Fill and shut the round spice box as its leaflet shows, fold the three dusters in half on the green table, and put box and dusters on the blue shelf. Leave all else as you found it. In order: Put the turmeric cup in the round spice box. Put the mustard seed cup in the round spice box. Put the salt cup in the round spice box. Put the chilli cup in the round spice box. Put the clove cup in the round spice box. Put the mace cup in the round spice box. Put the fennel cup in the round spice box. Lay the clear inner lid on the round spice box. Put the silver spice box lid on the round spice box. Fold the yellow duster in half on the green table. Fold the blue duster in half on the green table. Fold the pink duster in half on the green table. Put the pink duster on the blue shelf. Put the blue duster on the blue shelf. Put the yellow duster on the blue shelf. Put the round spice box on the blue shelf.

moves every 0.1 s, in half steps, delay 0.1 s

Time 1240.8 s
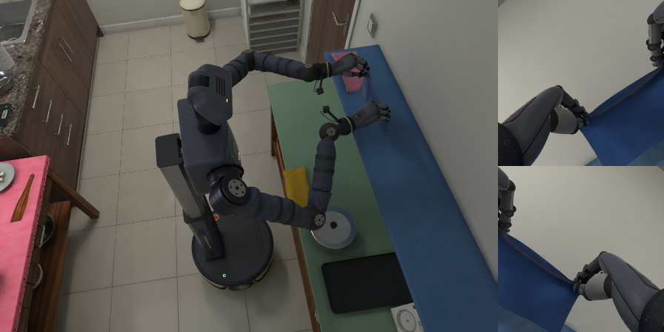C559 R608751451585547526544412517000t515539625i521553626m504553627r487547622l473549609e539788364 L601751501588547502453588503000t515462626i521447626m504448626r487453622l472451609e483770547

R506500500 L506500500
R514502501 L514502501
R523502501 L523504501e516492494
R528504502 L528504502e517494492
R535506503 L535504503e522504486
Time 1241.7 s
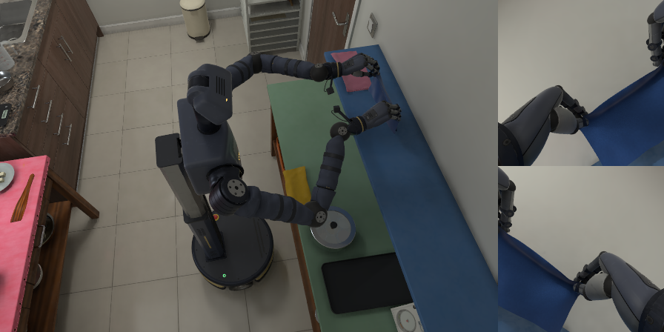C559 R622752452584547525544412518000t515539625i521553626m504553627r487547622l473549609e542784368 L614753502588547502453588503000t515462626i521447626m504448626r487453622l472451609e493770540

R562510506 L560510508
R559512506e509482522 L558512507
R556514506e509480522 L555512507
R549512507e506482524 L549512507
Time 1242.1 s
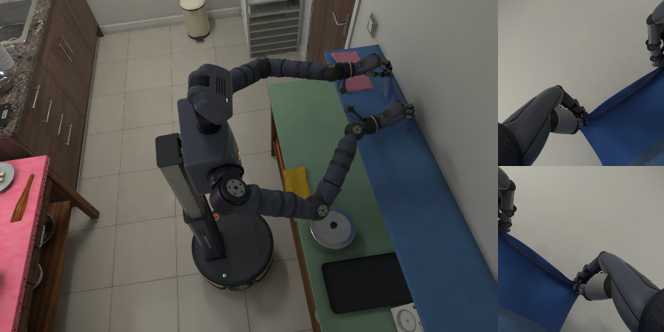C559 R635755454584548525544412518000t515539625i521553626m504553627r487547622l473549609e543780373 L627755504588547501453588503000t515462626i521447626m504448626r487453622l472451609e502771533

R542512505e504486526 L544512507
R535510503e503488521 L535512506
R528508504e503490521 L528508504
R521506503e502492514 L521506503
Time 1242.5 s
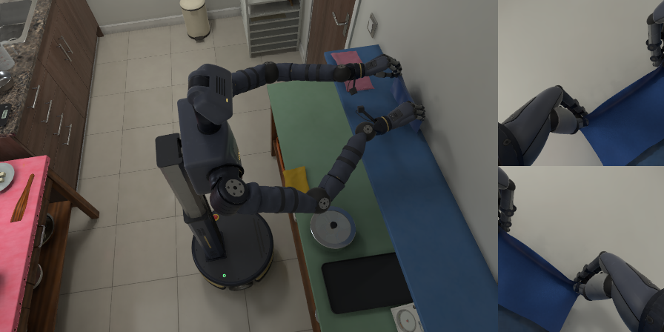C559 R644758455584548525544412518000t515539625i521553626m504553627r487547622l473549609e544777378 L636758505588547502453588503000t515462626i521447626m504448626r487453622l472451609e507772527

R513504502e502494511 L515504502
R506502500e500498506
Re500500503 L500500500
R497502500 L494502500
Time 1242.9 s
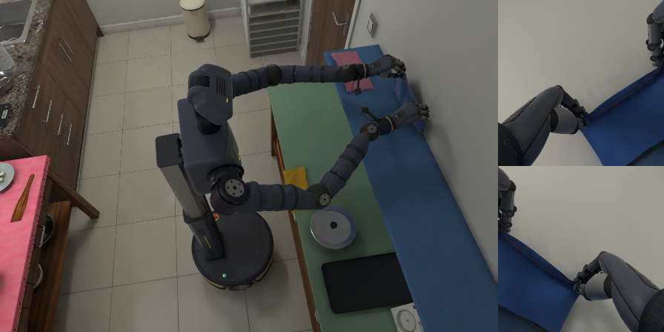C559 R647759455584547525544412518000t515539625i521553626m504553627r487547622l473549609e544776379 L639759505588547502453588503000t515462626i521447626m504448626r487453622l472451609e509772525

R493504498 L492504500
R490508498 L489508499
R487510498 L487510498
R483512496 L485512498
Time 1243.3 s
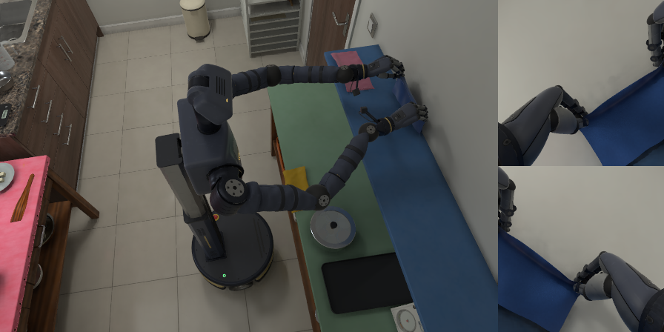C559 R645760455584547525544412518000t515539625i521553626m504553627r487547622l473549609e544778378 L637760505588547502453588503000t515462626i521447626m504448626r487453622l472451609e507774526

R480516496 L480514496
R478518496 L478518496
R475520496 L476520497
R475520496500500503500 L475522496498500504500
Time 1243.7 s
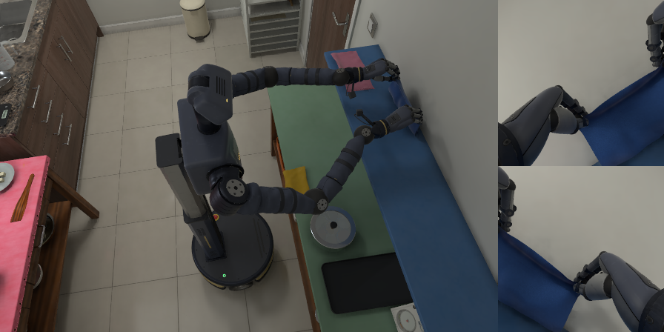C559 R641764454584547525544412517000t515539625i521553626m504553627r487547622l473549609e542783375 L633763505588547502453588503000t515462626i521447626m504448626r487453622l472451609e503778527

R475520496500500506500 L475520496498500507500
R475518496500500506500e495510483 L475518496500500506500
R475520496498500507500e497508481 L475518496500500506500
R475518496498500507500 L475518496498500507500
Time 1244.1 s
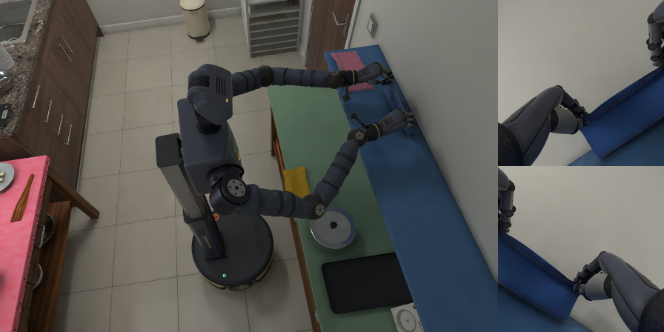C559 R635768454583550525547414518000t515539625i521553626m504553627r487547622l473549609e540786372 L628768504587550502450587502000t515462626i521447626m504448626r487453622l472451609e499779531

R475518496498500507500 L475520496498500507500
R475518496500500506500 L473518497500500508500e482490522
R473518494500500506500 L473518494e482488522
R472516496498500507500 L473516497500500506500e482494519
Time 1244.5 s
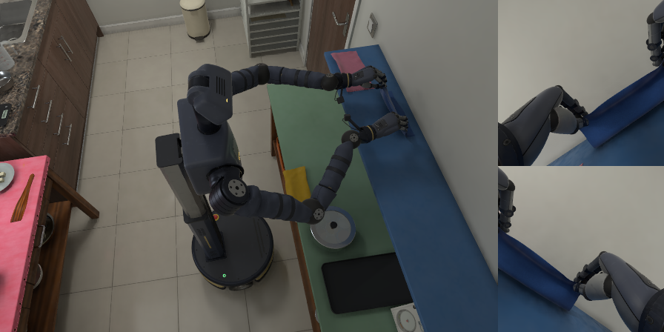C559 R630772453580554525551416518000t515539625i521553626m504553627r487547622l473549609e538789369 L622772503584555501445584502000t515462626i521447626m504448626r487453622l472451609e495777536

R473516494498500507500 L472518496498500507500
R475516496498500507500 L473514494498500507500
R473514494498500507500 L473514494500500508500
R472514496498500507500 L472514496500502508500
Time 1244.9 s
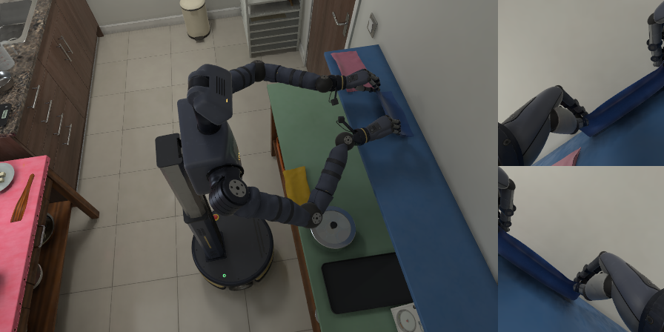C559 R624776452577559524556419519000t515539625i521553626m504553627r487547622l473549609e537792366 L616776502581558501442581501000t515462626i521447626m504448626r487453622l472451609e491777539

R472514496500500506500 L472514496500502506500
R470512497500500506500 L472512496500500506500
R469512495498500507500 L470512497498500507500
R471510494498500507500e496504487 L469510495498500507500
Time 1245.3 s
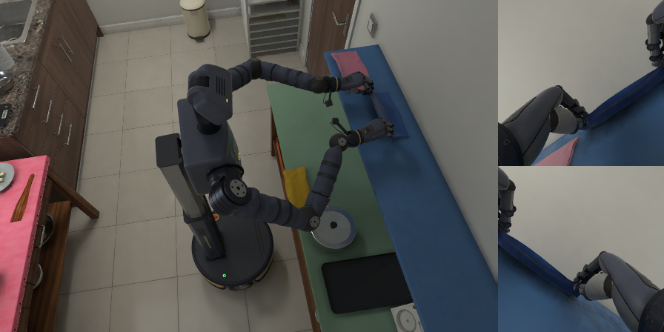C559 R617779451574562524559422520000t515539625i521553626m504553626r487547622l473549609e535795364 L610779501578562500438578501000t515462626i521447626m504448626r487453622l472451609e487776542

R471508494498500507500e496504487 L471510494498500507500
R472508496500500506500e495506491 L472508496500500506500
R475508496500500506500 L475508496500500506500
R479506497500500506500 L479506497500500506500
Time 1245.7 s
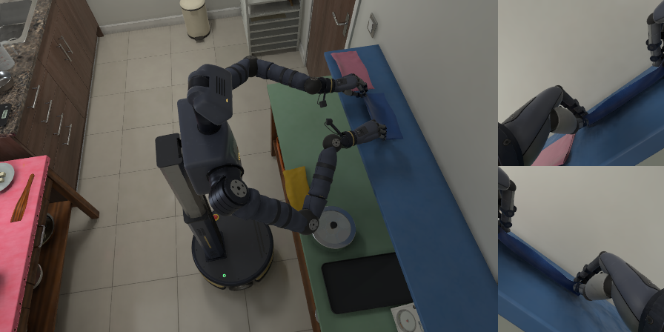C559 R611781450572566523563425520000t515539625i521553626m504553626r487547622l473549609e534796362 L603781500575566500434575500000t515462626i521447626m504448626r487453622l472451609e483775544

R483504496 L483504496
R487502498500500503500 L487502498500500503500
R492502497 L492502500
L496500498
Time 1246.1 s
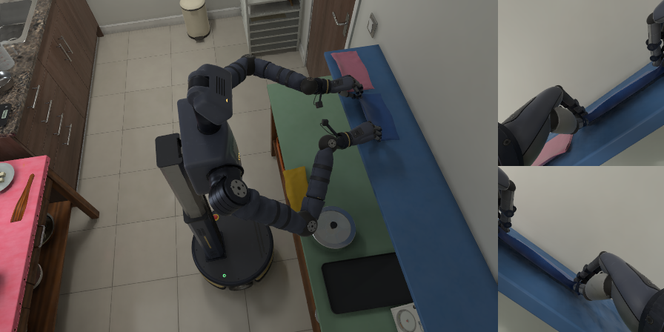C559 R608782449570568523565427520000t515539625i521553626m504553626r487547622l473549609e533797361 L600782499573568499432573500000t515462626i521447626m504448626r487453622l472451609e481775546

hold
R500500500
L500500500
Rm500493496
Rt501512495i500494498m500499498r499506501l498505501 Lt501487495i500506498m500500498r499494500l499495501
R497498500t500496498i500508500m500510499r499515501l497515501 L497498500t501503498i500491500m500489499r499485501l499486502
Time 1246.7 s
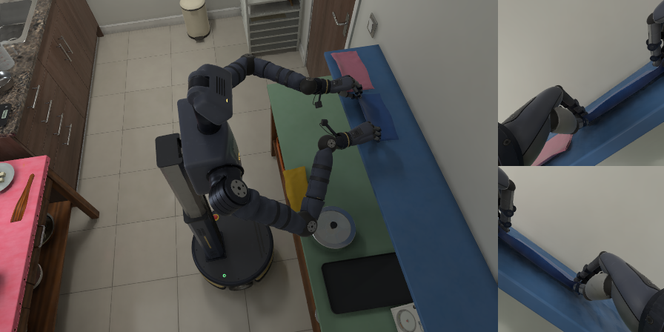C559 R607782449570568523565427520000t515540625i521553626m503553626r487548622l472550610e533797361 L600782499573568499432573500000t515461625i521447626m504447626r487452622l472450609e481775546

Rt500484499i500515500m501517500r500522500l499521500 Lt500515499i500484499m500488499r500478500l500480501
R497498500t500482500i499516500m500515500 L497498500t500517500i500484500m500485500r500483500
Rt500487501i500512499m500509500r501510499l501508499 Li500489499r501490499l501493499
R499498499i500505499l502505499 L497498500t500505500l501495499
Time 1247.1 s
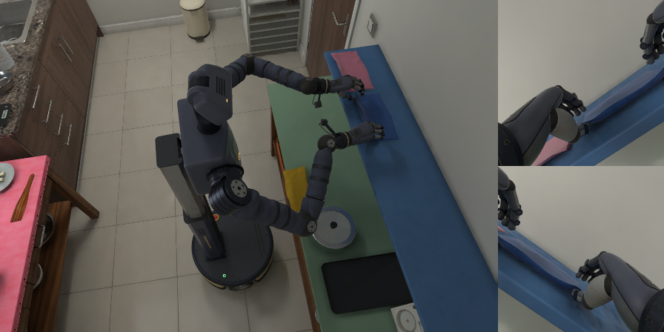C559 R607782449570568523565427520032t515523624i521570626m504570625r487570622l471571610e533797361 L599782499573568499432573500032t515477625i521430626m504430625r487430622l472430610e481775546

R499498499t500499500 Lt500501500
R497498500l501502500 L499498499
R497498500 L499498499
R496498498 L497498500
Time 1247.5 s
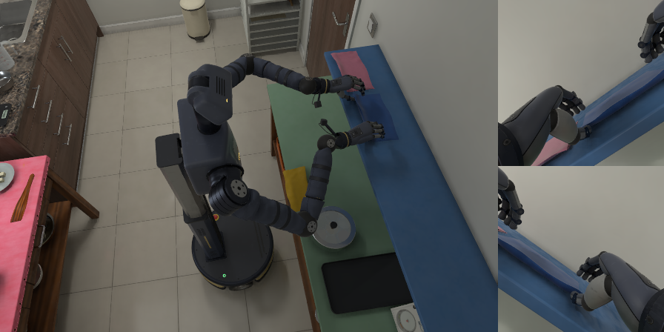C559 R607782449570568523565427520033t515523624i521571625m504571625r488571622l473573609e533797361 L599782499573568499432573500033t515477625i521429625m504429625r488429621l472427609e481775546

R495500497 L494498500
R492500497 L490500498
R487500498 L486500496
R482500498 L482500498
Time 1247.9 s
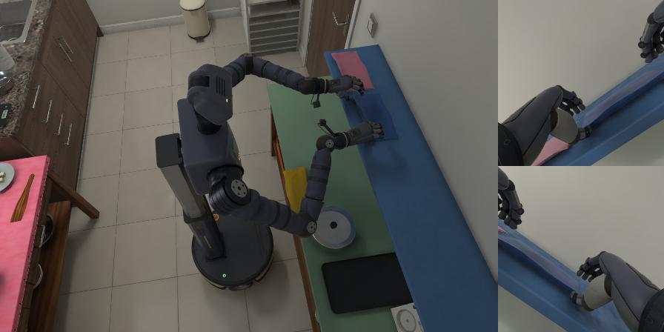C559 R605782449570568523565427520033t515523624i521571625m504571625r488571622l473573609e532798361 L597782499573568499432573500033t515477625i521429625m504429625r488429621l472427609e480775547

R476500497 L476498497
R472498496 L472498496e482492510
R468498494499500501500 L468498494e481488512
R466494495500500503500 L468496494500500503500
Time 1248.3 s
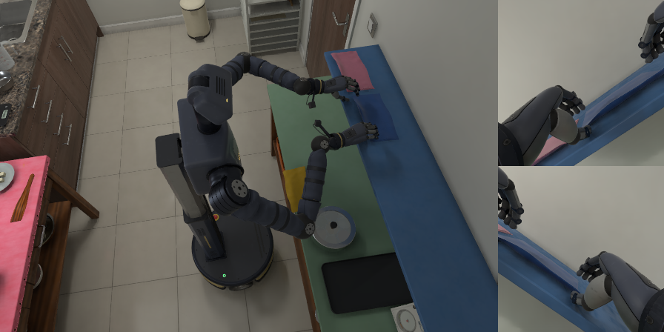C559 R599781448569568523565427521033t515523624i521571625m504571625r488571622l473573609e530799359 L591781498573568500432573500033t515477625i521429625m504429625r488429621l472427609e476773549

R466490495500500508500 L468490494498500510500
R469484495498500513500e511490503 L469484495498500513500
R472478496496500514500 L472480496498500515500
R475478496496500514500 L475478496498500515500
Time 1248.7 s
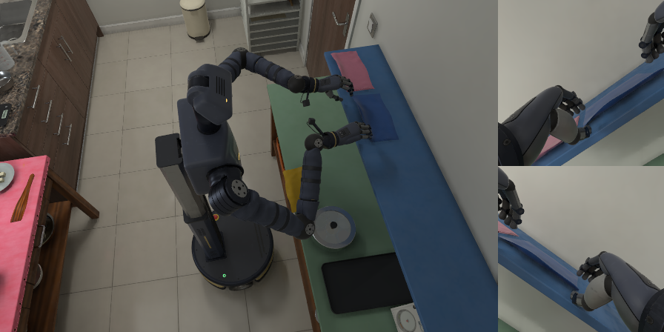C559 R592779447564574522570432521033t515523624i521571625m504571625r488571622l473573609e532798360 L584779497567574499426567498033t515477625i521429625m504429625r488429621l472427609e474768551

R478478496499500514500 L478476496498500513500
R480478496498500513500 L479478497498500513500
R482482498497500511500 L483482496498500510500
R486486499498500510500 L486486496500500508500
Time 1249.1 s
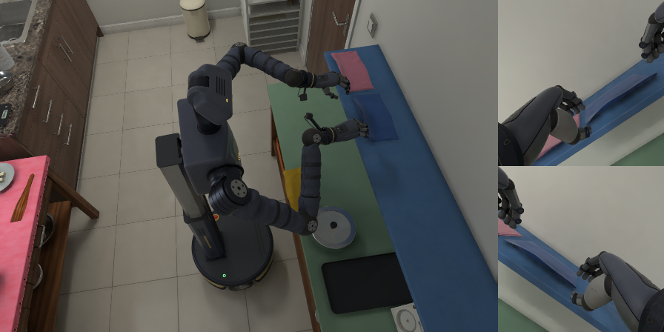C559 R587774446557580521576440522033t515523624i521571625m504571625r488571622l473573609e534796363 L579774496561579497420561497033t515477625i521429625m504429625r488429621l472427609e473763553

R489490499 L489488497498502507500
R493492498498500504500 L492492500500500506500
hold
hold
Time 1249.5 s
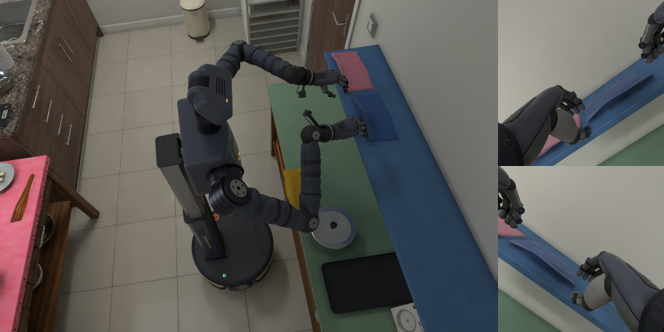C559 R585773446554582520579443523033t515523624i521571625m504571625r488571622l473573609e535795364 L578773496558582497418557497033t515477625i521429625m504429625r488429621l472427609e473762553

hold
R495500497t500499500i500501500m500501500r500501500l500501500 L495502497t500501500i500499500m500499500r500499500l500499500
R488504495t500497500i500503500m500503500r500503500l500503500 L488504495t500503500i500497500m500497500r500497500l500497500
R479508495r500503500 L479506495
R472510493t500496500i500504500m500504500r500504500l500504500 L472510493t500503500i500497500m500497500r500496500l500496500
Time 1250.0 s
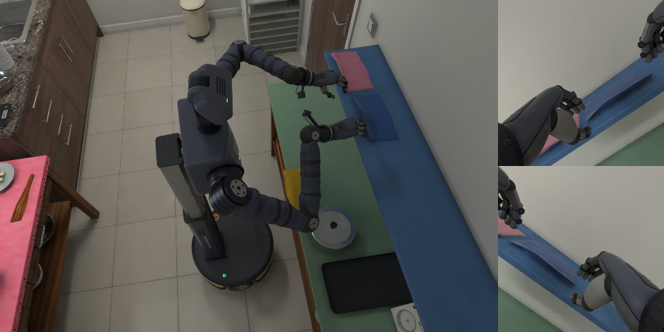C559 R584773445554582520579443523037t515521624i521573625m504573625r488573622l473575609e534796364 L576773495557582497418557497036t515479625i521427625m504427625r488427621l472425609e472762554

R465512488 L464514490t500503500i500498500m500497500
R458516486t500496500i500503500m500503500r500504500l500504500 L458516486t500503500i500497500m500497500r500497500l500497500
R453522486i500502500m500502500e482518483 L454520485t500503500i500497500m500497500r500497500l500497500
R448528484t500496500i500503500m500503500r500503500l500503500e480520480 L450528483t500503500i500497500m500497500r500497500l500497500
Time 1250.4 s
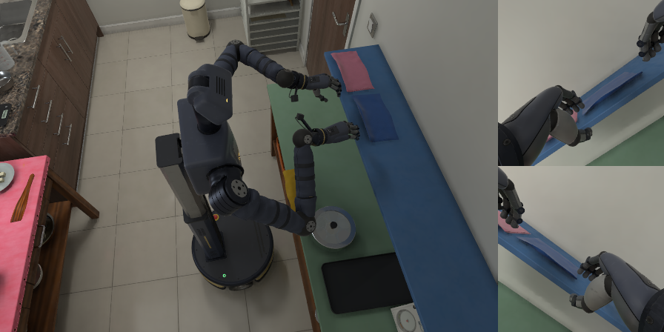C559 R576777443554582520578442523044t515517624i521577625m504577625r488577622l472580609e530799361 L568777493558582497418558497043t515482625i521424625m504424625r487423621l472421609e467763555

R444538480i500503500m500503500r500503500l500502500e472526474 L444538480t500503500i500497500m500497500r500497500l500497500
R445546477t500497500i500503500m500503500r500503500l500503500e465532470 L443546478t500504500i500497500m500497500r500497500l500497500
R449554479e460532464 L449554476
R456560478e456530459 L456562478
